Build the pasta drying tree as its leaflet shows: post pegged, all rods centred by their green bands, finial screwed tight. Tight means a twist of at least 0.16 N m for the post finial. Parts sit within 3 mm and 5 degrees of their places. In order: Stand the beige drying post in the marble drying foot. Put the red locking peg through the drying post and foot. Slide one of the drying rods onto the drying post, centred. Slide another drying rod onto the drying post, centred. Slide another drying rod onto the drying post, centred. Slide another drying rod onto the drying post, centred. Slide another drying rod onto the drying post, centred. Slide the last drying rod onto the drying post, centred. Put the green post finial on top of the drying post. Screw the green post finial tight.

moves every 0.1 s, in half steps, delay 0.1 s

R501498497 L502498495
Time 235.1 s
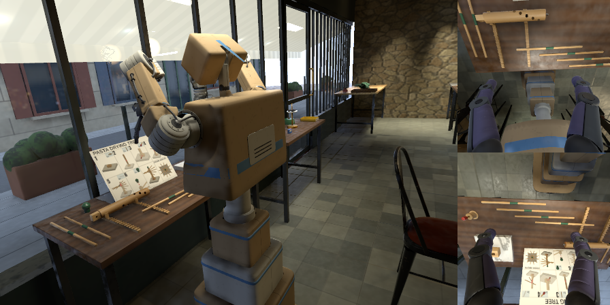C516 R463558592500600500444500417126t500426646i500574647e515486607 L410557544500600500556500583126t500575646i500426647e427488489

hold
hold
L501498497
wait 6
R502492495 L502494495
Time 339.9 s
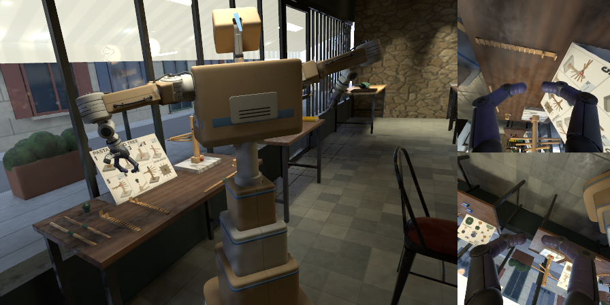C516 R635560642469584546464534413023t500480630i500519630e648490556 L377599546514594530405504531022t500520630i500481630e387517481

L442536418506444499500
L442538418507444501500
L441538420507444501500
L441540420507444501500e542534476
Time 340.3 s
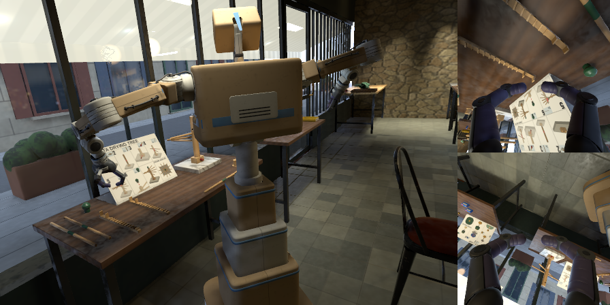C516 R635560642469584546464534413023t500480630i500519630e648490556 L361609525498592539402505483022t500520630i500481630e401522468

L442542422505446502500
L441544423506446503500
L440548426506444503500
L439552429505444504500
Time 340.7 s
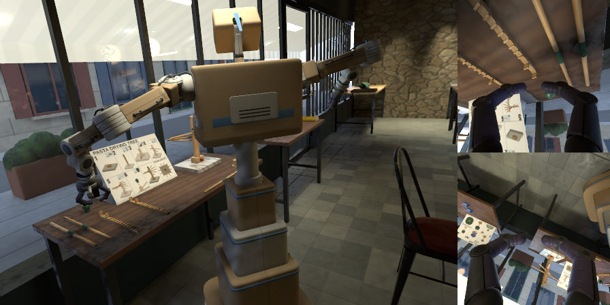C516 R635559642469584546464534413023t500480630i500519630e648490556 L350618510483590540414507449022t500520630i500481630e406528466

L441556432505448504500
L442558438505452504500
L452548451502462503500e494550531
L465536471500474504500
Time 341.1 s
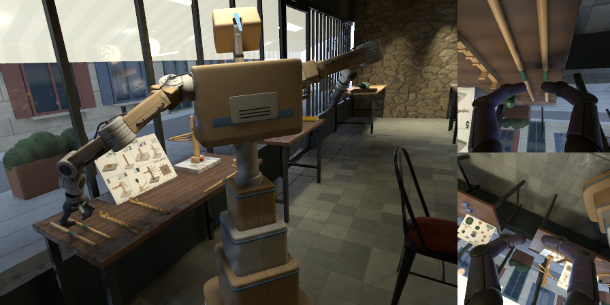C516 R635559642469584546464534413023t500480630i500519630e648490556 L336631494467588534441508420022t500520630i500481630e407540471

L481520487499486503500
hold
hold
hold
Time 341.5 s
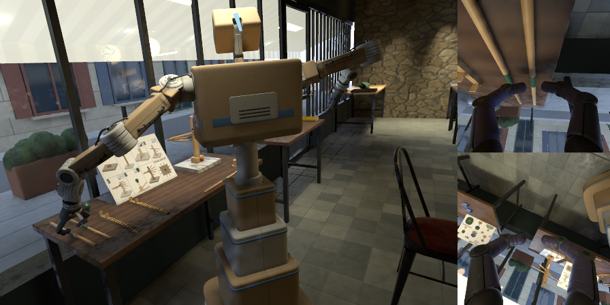C516 R635559642469584546464534413023t500480630i500519630e648490556 L334634492464588532445507417022t500520630i500481630e406543473

L498498501
hold
L497508504
L497528506
L497538506
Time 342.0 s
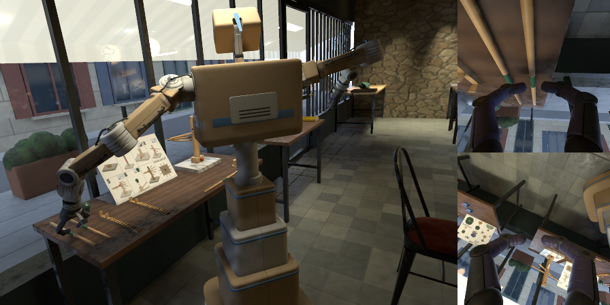C516 R635559642469584546464534413023t500480630i500519630e648490556 L334635492463588531445507416022t500520630i500481630e405544474

L498534505
L499526503
L499522503
L501516502e493516520
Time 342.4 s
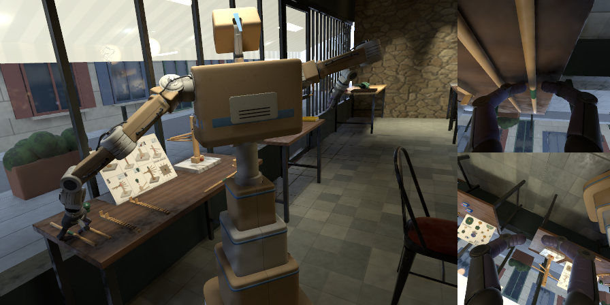C516 R635559642469584546464534413023t500480630i500519630e648490556 L333643493464588532445507417022t500520630i500481630e402548480

hold
L504508503
Lt500501503
Lt500502503
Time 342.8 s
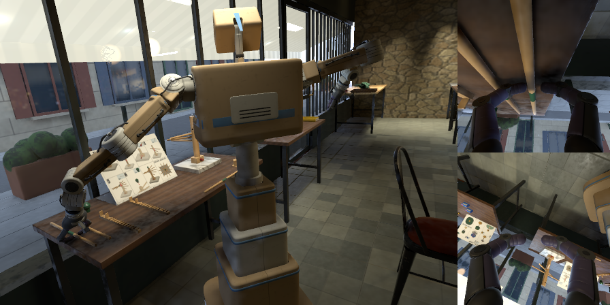C516 R635560642469584546464534413023t500480630i500519630e648490556 L333644493463587531445506417021t500519628i500481630e402549482

Lt500496502i500505500
hold
Lt500497502
Lt500498502i500505500
hold
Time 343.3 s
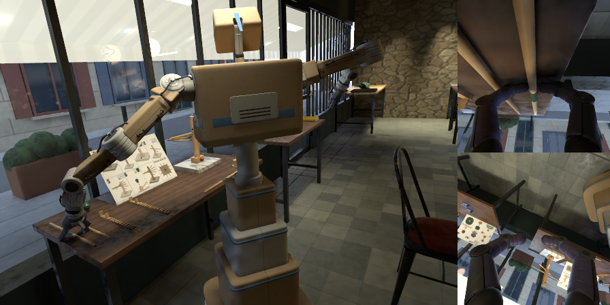C516 R635560642469583546464534413023t500480630i500519630e648490556 L333644493463588531445506417013t500515628i500485630e402549482

Lt500503502i500504500
Li500504500
Lt500500501i500503499
Lt500494498i500510494
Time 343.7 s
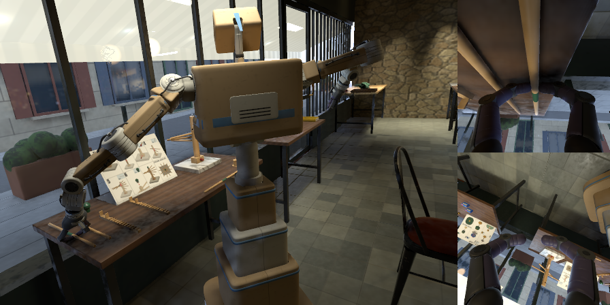C516 R635560642469584546464534413023t500480630i500519630e648490556 L333644493463588531445506417010t500516628i500490630e402549482

Lt500489495i500517488
Lt500488494i500518487
Lt500487495i500519488
hold
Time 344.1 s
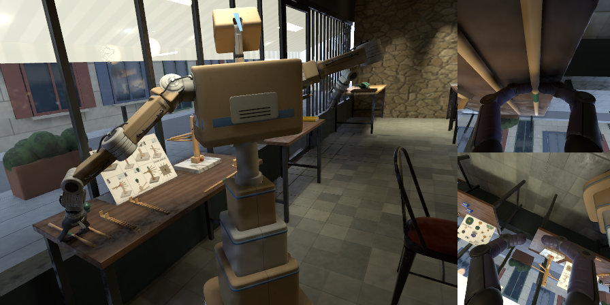C516 R635560642469584546464534413023t500480630i500519630e648490556 L333644493463588531445506417007t500514628i500491629e402549482

hold
Li500520486
L504500503
L503484501
L504458500502502499500
L509428500501504502500t500491495i500516490
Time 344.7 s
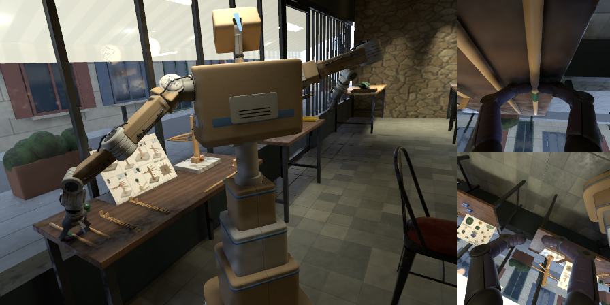C516 R635559642470584546464534413023t500480630i500519630e648490556 L333642493464588531445507417006t500513629i500491630e404547478

L518410504500508504500t500493496i500513492
L529400511499518507500t500492495i500515490
L535402526501528511500t500490494i500517489e543440446
L540410539501532513500t500489493i500518487e536426450
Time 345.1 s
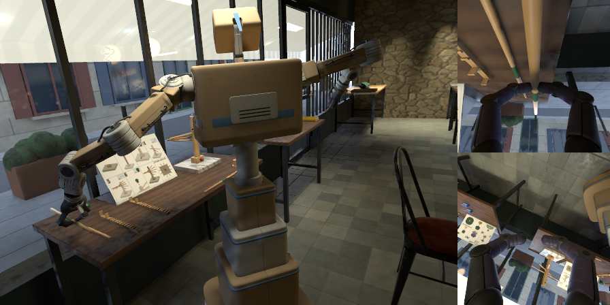C516 R635559642470584546464535413023t500480630i500519630e648490556 L337625494463587533440505421006t500513629i500491630e412540468

L544426553501534513500t500487492i500520485e524426461
L547438563501536513500e517430472
L548448569500536512500t500486492i500522485e506434483
L547456572500536512500e495436491
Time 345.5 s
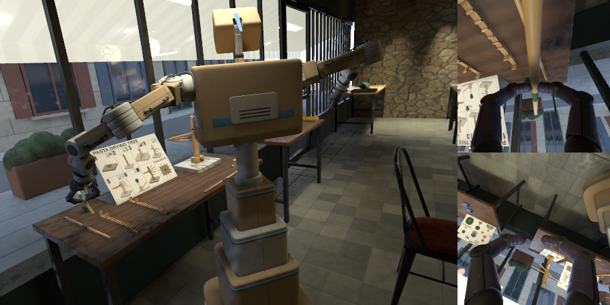C516 R635559642470584546464535413023t500480630i500519630e648490556 L348607507464583542420495441006t500513629i500490630e418521458

L549464578500536512500e486438499
L549470583498536513500e470436508
L549474587498536513500t500488492i500520486e458442519
L552478592497534511500t500487491i500521484e455456523
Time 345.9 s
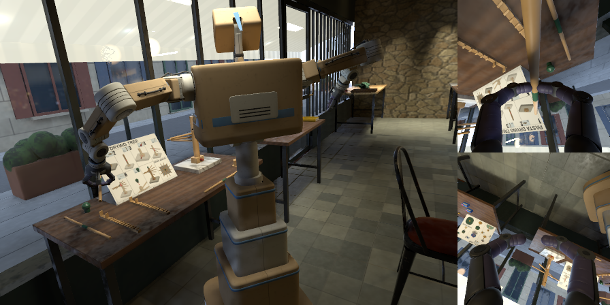C516 R635559642470584546464535413023t500480630i500519630e648490556 L357600522468581549409487461006t500513629i500490631e414510459

L552480592497532511500t500487492i500520486e457482526
L550482593497532511500t500491494i500515490e459500525
L551484595497532511500t500494496i500511493e453510531
L550486593498530508500e446512539
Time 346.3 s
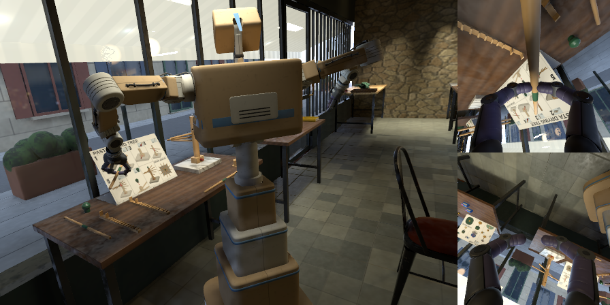C516 R635559642469584546464534413023t500480630i500519630e648490556 L369596543474580553403478485006t500513629i500490631e404505464

L549488594498528508500e439514550
L549490596496526509500e432518566
L549488596495524507500e424516582
L549488596494522506500e428518600
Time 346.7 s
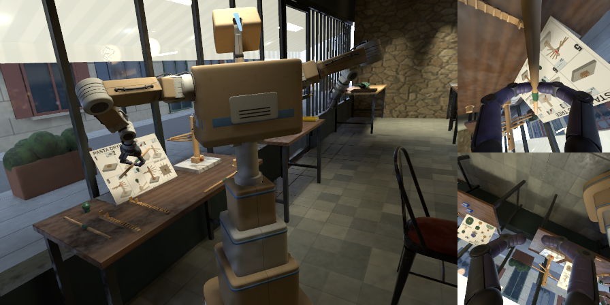C516 R635559642469584546464534413023t500480630i500519630e648490556 L380593563480580556404471507006t500513629i500491631e391508476

L549488596494522506500
L548486593497520506500
L549486592497516506500i500511494
L551484595497514504500
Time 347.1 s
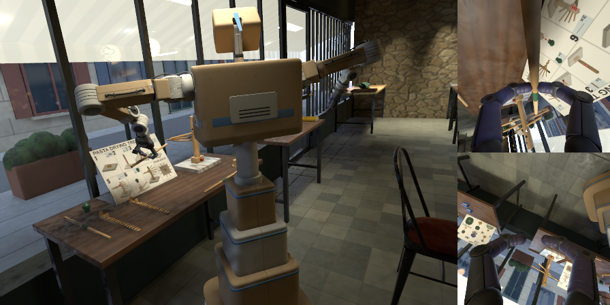C516 R635560643470584546464534413023t500480630i500519630e648490556 L391591585485582556408467524006t500513629i500491631e376511500

L549484594497508502500t500493496i500512493
L549482592498504501500i500511494
L550478593i500512493
L550476589i500511494
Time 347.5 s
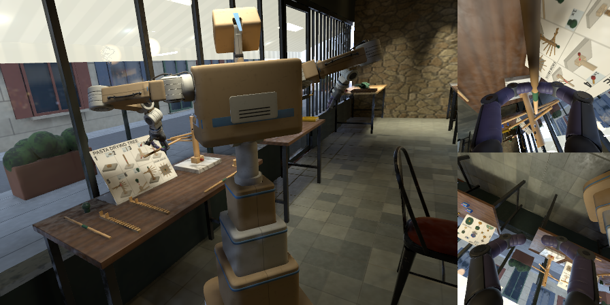C516 R635560643470584546464534413023t500480630i500519630e648490556 L404587609488582556411466531006t500513629i500491631e373511540

L546478577e534474614
L534480561i500512493e532478585
Re501498502 L520486535i500511494e523490549
L508492514
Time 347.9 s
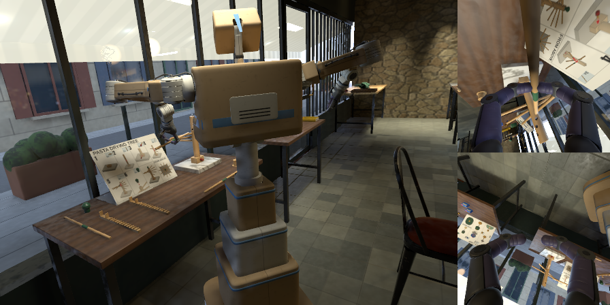C516 R635560643470584546464534413023t500480630i500519630e648491556 L412584624488582555411466531006t500513629i500491631e378508556

hold
hold
hold
hold
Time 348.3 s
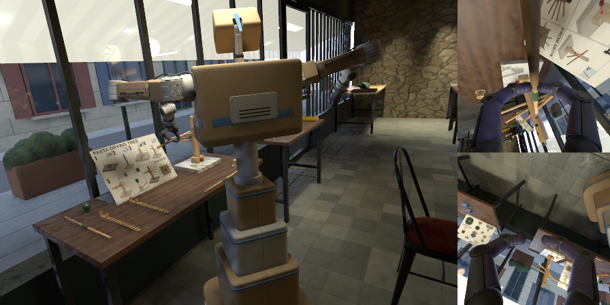C516 R635560643469584546464534413023t500480630i500519630e648490556 L413583626488582555411466531006t500513629i500491631e379507559

hold
L502498499
hold
hold
hold
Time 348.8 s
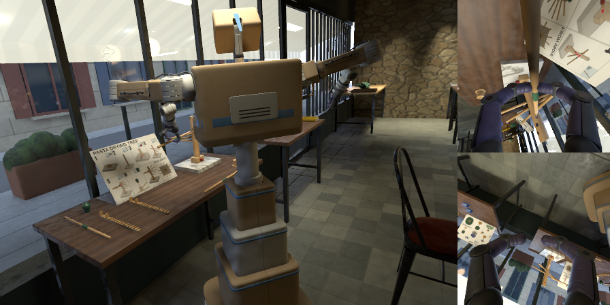C516 R635560643469584546464534413023t500480630i500519630e648490556 L414583626488582555411466531006t500513629i500491631e380507559

L503492505500498500500
L506488515
L507488517
L507488512
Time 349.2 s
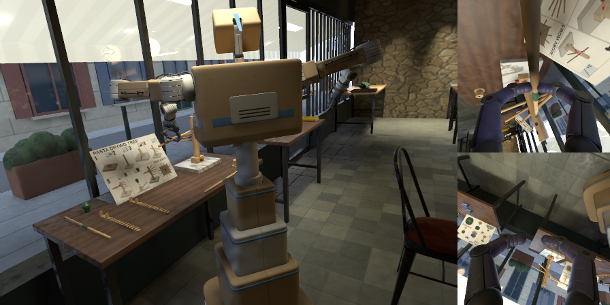C516 R635560643469584546464534413023t500480630i500519630e648490556 L415582628487582555411466530006t500513629i500491631e381507561

L505492513
L504496516
L506498515
L506498515
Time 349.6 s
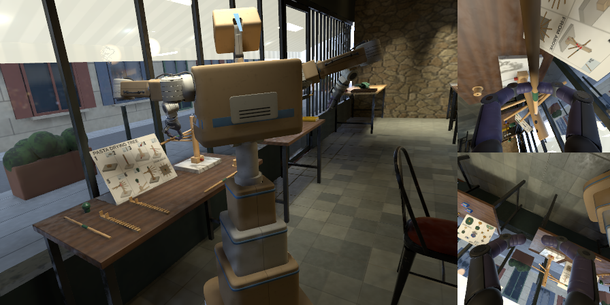C516 R635560643469584546464534413023t500480630i500519630e648490556 L416581632487582555411466530006t500513629i500491631e383506565

L505496518
L504496516
hold
L500498500
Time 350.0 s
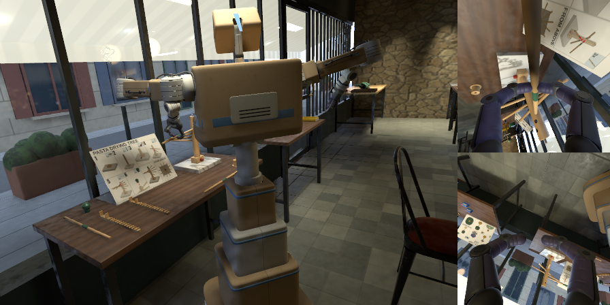C516 R635560643469584546464534413023t500480630i500519630e648490556 L418581636487583555411466530006t500513629i500491631e385506568

hold
hold
L502498512
L509498532
L517498550
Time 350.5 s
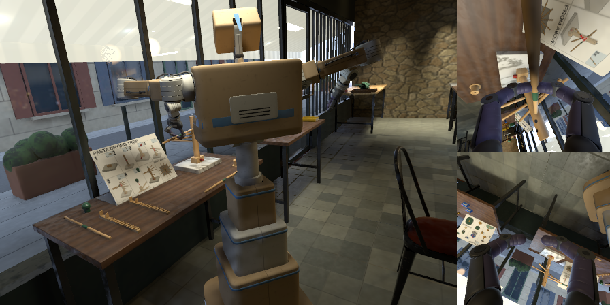C516 R635560643469584546464534413023t500480630i500519630e648490556 L418581637487582555411466530006t500513629i500491631e386506569

L522496563
L525496569t500492495
L525496569t500491494i500514492
L525496569t500489493i500516490
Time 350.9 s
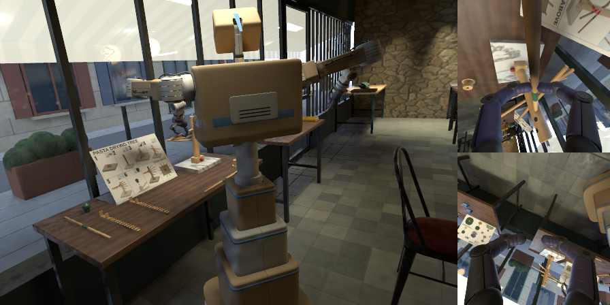C516 R635560643469584546464534413023t500480630i500519630e648490556 L424581653487583555411466530006t500513629i500490631e396507580

L522496568t500488492i500518488
L522496568t500487491i500520487
L524496567t500486490i500522485
L522496559
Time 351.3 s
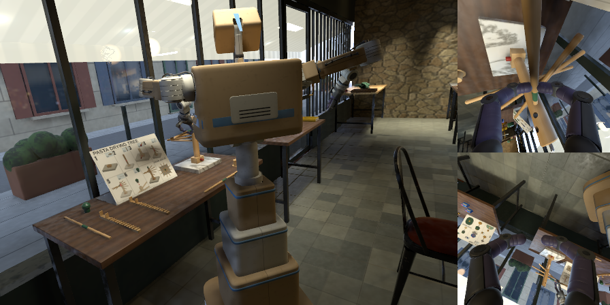C516 R635560643470584546464534413023t500480630i500519630e648490555 L428581667487583555411466530006t500513629i500490631e405508587

L516496548
L510496534
L507496521
L503496510
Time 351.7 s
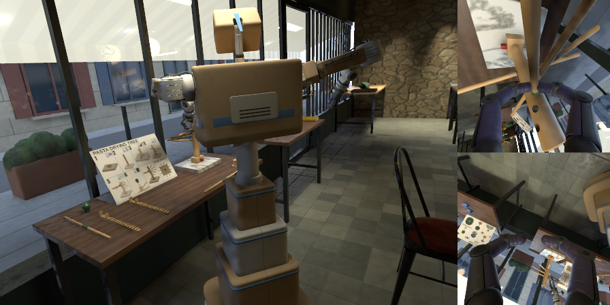C516 R635560643469584546464534413023t500480630i500519630e648490555 L432581679487583555411466530006t500513629i500491631e417509593

hold
hold
L499496498
L500498500
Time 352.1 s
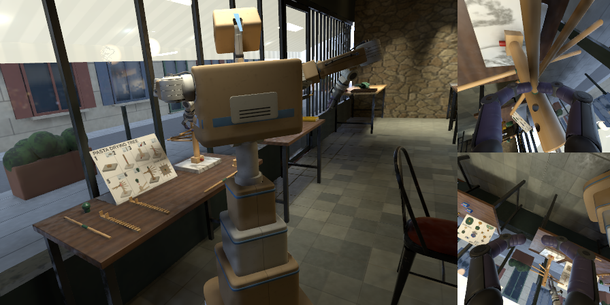C516 R635560643469584546464534413023t500480630i500519630e648490555 L433581680487583555411466530006t500513629i500491631e419509594

hold
hold
L498496497
hold
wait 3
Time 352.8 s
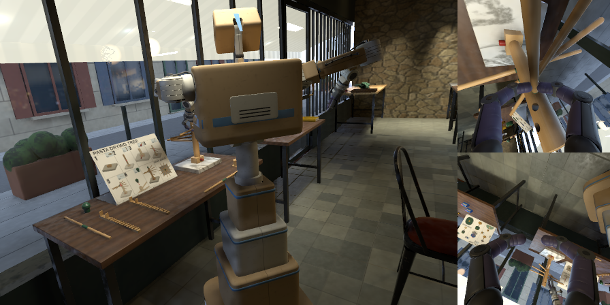C516 R635560643469584546464534413023t500480630i500519630e648490555 L433581681487582555411466530006t500513629i500491631e419509594

hold
L500494496
hold
L498496497
hold
Lt500492495i500512493
